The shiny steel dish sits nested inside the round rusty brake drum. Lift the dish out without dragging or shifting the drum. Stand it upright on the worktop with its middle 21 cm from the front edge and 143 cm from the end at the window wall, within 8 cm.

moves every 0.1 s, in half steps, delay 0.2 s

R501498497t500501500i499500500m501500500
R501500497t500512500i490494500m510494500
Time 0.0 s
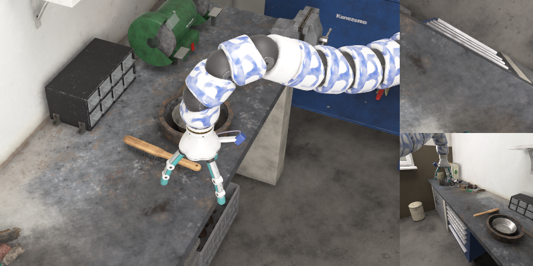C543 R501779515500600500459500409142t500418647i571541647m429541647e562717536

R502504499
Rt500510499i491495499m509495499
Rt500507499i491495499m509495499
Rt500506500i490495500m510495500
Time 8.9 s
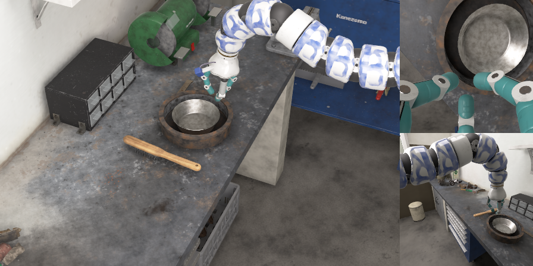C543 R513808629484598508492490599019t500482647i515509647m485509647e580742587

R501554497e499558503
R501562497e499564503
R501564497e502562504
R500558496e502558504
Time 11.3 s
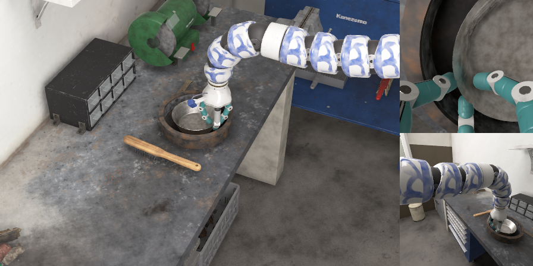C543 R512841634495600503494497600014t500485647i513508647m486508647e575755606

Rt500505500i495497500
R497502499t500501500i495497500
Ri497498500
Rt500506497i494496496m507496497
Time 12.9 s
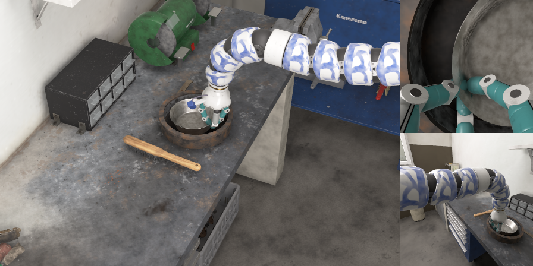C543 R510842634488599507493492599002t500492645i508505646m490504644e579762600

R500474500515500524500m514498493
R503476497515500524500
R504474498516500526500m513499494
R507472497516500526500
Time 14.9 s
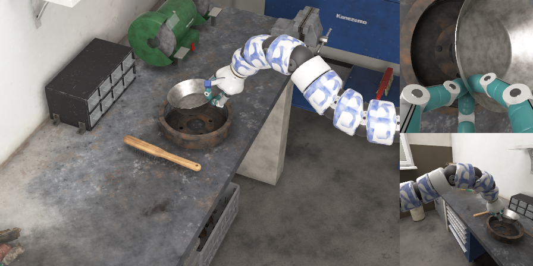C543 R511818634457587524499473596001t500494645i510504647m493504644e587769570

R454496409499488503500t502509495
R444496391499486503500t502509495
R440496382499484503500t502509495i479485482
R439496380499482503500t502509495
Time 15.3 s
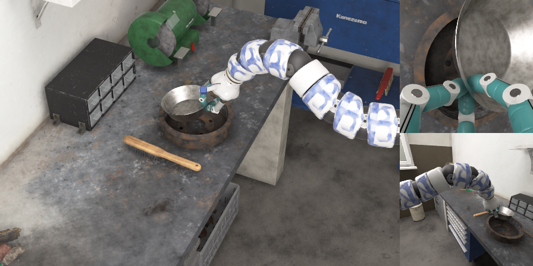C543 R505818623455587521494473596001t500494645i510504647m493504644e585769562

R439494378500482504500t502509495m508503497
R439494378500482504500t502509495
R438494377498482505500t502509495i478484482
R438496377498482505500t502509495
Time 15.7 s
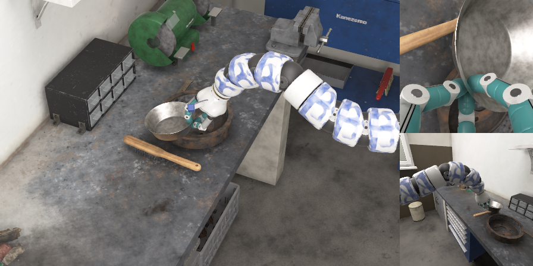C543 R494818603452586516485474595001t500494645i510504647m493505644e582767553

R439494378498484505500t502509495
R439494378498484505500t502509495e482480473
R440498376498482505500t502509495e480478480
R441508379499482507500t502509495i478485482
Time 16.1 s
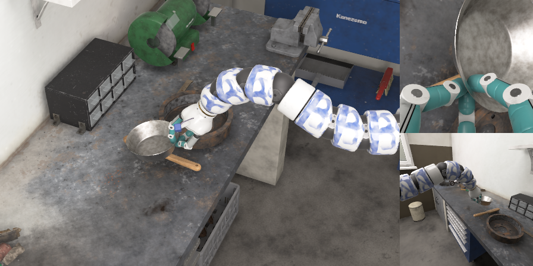C543 R483817583449585511476474594001t500494645i510504647m493505644e579765547

R443518383500484509500t502509495
R449536398498486512500t502509495e484526483
R461558415499488513500t502509495e493544483
R472578440498492516500t502509495
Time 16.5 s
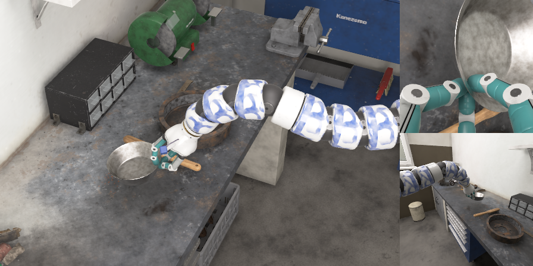C543 R472820562446584506468473591001t500494645i509504647m493505644e575764543

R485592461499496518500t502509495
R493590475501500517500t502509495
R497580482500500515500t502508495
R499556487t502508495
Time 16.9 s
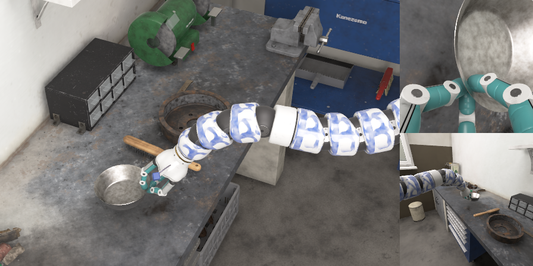C543 R467833552439579503466471590001t500494645i510504647m493505644e576774542

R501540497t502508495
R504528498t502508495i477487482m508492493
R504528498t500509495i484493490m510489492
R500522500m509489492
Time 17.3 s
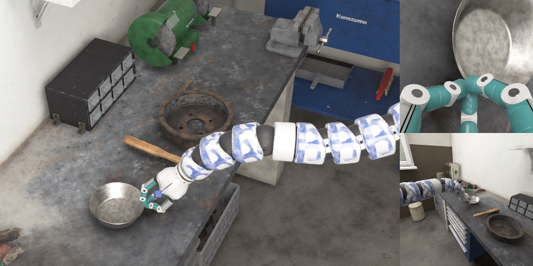C543 R466841551435576503468469590000t500495644i507501644m496509644e578779542

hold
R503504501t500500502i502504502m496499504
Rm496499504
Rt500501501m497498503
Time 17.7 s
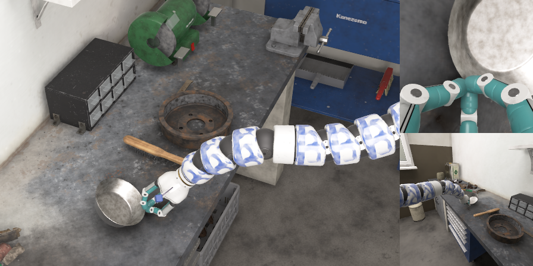C543 R466844550435576503468469590000t500494645i508502645m496506643e578780543

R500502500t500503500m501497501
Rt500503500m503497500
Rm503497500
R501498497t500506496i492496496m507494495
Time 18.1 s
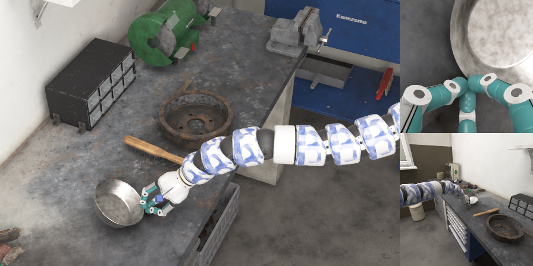C543 R466845551435576503468469590001t500494647i509505646m493505647e578780543

Rt500513493i484491491m514490490
Rt500516490i480489487m519487486
hold
Rm517488487
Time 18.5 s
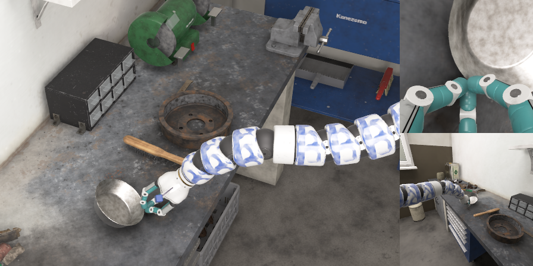C543 R466845550435576503468469590000t500495646i507504646m495505646e578780543

Rt500510494i487493492m511492491
R500496500501500497500t500503498i496498498m503497497
R497492499499500492500t500501498i497499498m501498498
R493488499499500487500
R488484498499500483500i496499498
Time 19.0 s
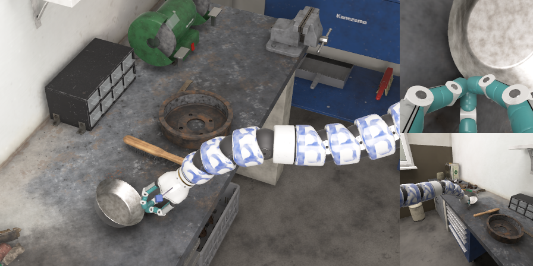C543 R466844550436576503468469590000t500494646i508504646m495505646e577779544

R485482500500500480500t500503499
R485482500499500477500i497499499e437442532
R487484499498500475500e433442527
R482478499499500477500e428434525
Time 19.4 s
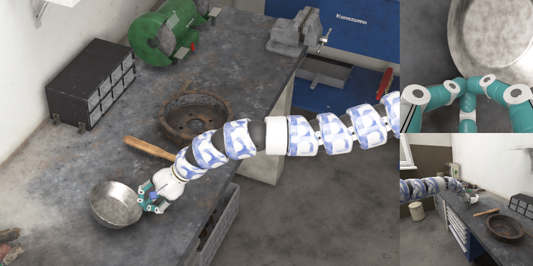C543 R464843551445583503465474590000t500494646i508504645m494505646e569771548

R481484497499498478500e424426526
R485488500498500479500e427418527
R487488499498500481500e430412519
R489490500499500483500e429410511
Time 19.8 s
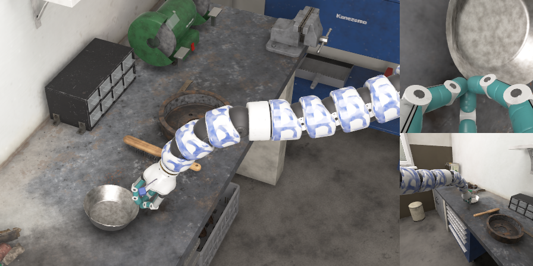C543 R462840551455589502461478590000t500494646i507505645m494506646e557760552

R491488500499500487500e441420504
R496492500e459446500
R499494498i496498499
hold
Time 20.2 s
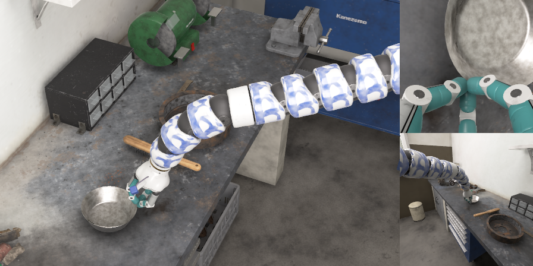C543 R460839551463593501460483590000t500494646i508505646m494506646e548748554

hold
hold
Rm503497498
hold
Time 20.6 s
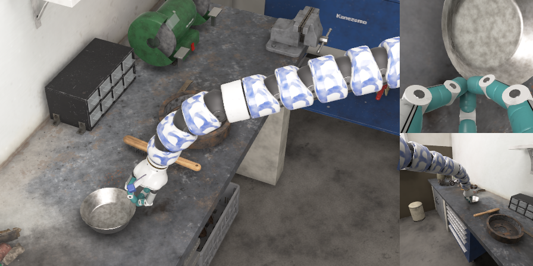C543 R459839551464593501460483590000t500494646i508504646m494505646e547746554

R504498498
R504500500
hold
Rt500504498m504497498
hold
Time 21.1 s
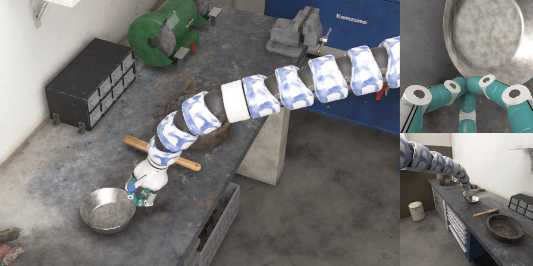C543 R460839551463593501460483590000t500494646i508504646m494505646e547746554

hold
R508482499
R514466498t500503498m503497498
R519448498501500502500t500495500i503502500m496501500
R524444496501498502500t500481501i516509501m483509501
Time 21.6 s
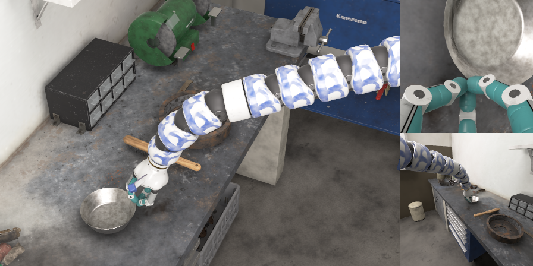C543 R460837551463593501460483590000t500494646i508504646m494505646e548744556

R524434496502496504500t500472501i524514501m475514501
R527424497502494506500t500475500i522513500m477513501
R530418498503494507500t500485499
R532412497504494509500
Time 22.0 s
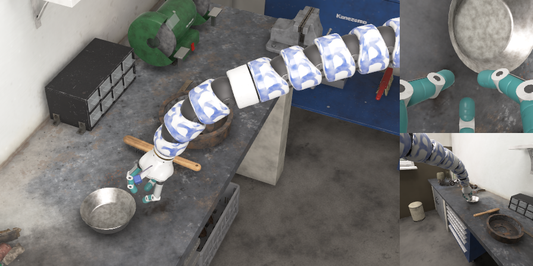C543 R465825551460592502459480589052t500465647i529517647m471518647e551732560

R534414498503494507500i502501500m498501500
R527434497502494506500m500499499
R516454497
R508474492501496502500
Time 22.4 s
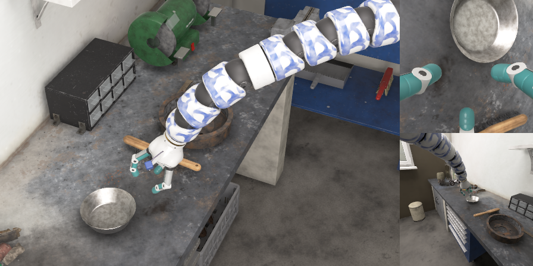C543 R470813551456590503457476587060t500462646i533519647m467519647e559719562

R505482491t500501500e501472493
R505482496501498502500e490452482
R504484498e488456483
Re492474491
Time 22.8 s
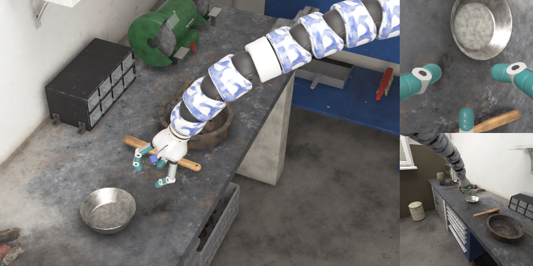C543 R471809550455589502456476586059t500462646i533519647m468518646e560714562

R502492499
hold
hold
hold
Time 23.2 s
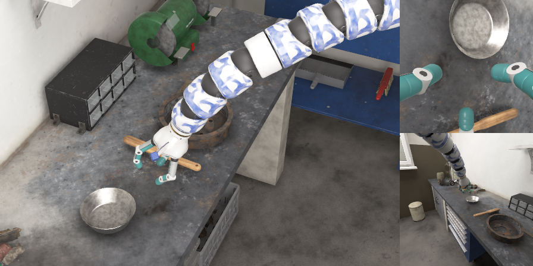C543 R471808551455589502456475586059t500463646i533519647m468518646e559711561

hold
hold
R500498496
hold
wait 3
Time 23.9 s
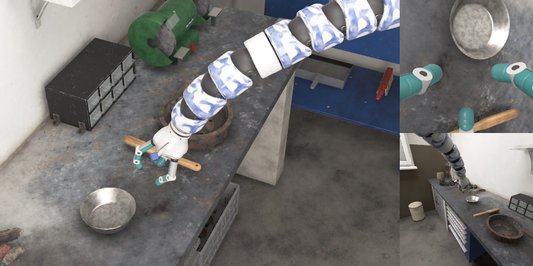C543 R471808550455589502456475586059t500463646i533519647m468518646e559711560

hold
hold
hold
hold
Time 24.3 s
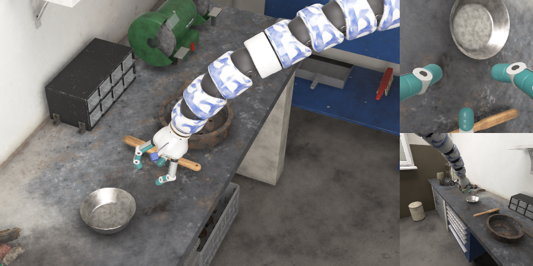C543 R471808550455589502456475586059t500463646i533519647m468518646e559711560

hold
hold
hold
hold
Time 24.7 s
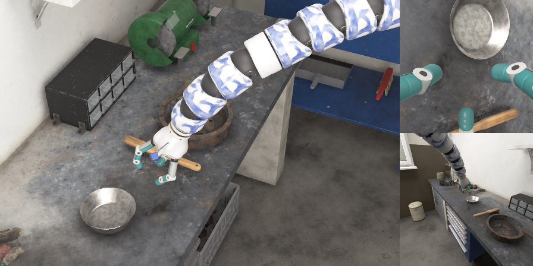C543 R471808550455589502456475586059t500463646i533519647m468518646e559711560

done
